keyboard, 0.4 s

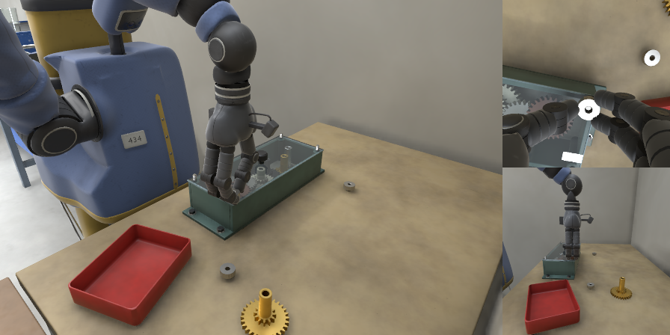R -33 361 571, -1 100 0, -55 -1 -84, 15, tips 0 -20 175, 15 18 178, -15 17 177. Base. Camera 1283, 0 48 88, 100 0 0

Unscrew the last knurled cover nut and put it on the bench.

> a2 q43 x14
